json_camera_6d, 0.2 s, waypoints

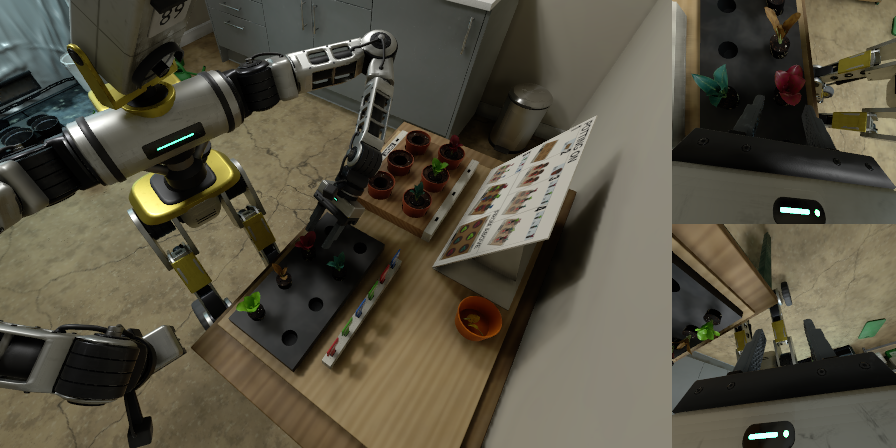R -294 224 548, -20 33 92, -81 47 -34, 54. L -41 26 791, -49 79 37, -64 -62 46, 54. Base. Camera 748, 0 -59 -81
{"right": {"position": [-0.294, 0.224, 0.548], "rotation": [0.552, 0.815, -0.178, -0.811, 0.474, -0.343], "gripper": 0.054}, "left": {"position": [-0.041, 0.026, 0.791], "rotation": [-0.593, 0.012, -0.805, -0.637, -0.619, 0.460], "gripper": 0.054}, "base": [0.000, 0.000, 0.000]}

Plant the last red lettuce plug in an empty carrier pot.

{"right": {"position": [-0.294, 0.224, 0.548], "rotation": [0.552, 0.815, -0.178, -0.811, 0.474, -0.343], "gripper": 0.054}, "left": {"position": [-0.046, 0.034, 0.794], "rotation": [-0.593, 0.012, -0.805, -0.637, -0.619, 0.460], "gripper": 0.054}, "base": [0.000, 0.000, 0.000]}
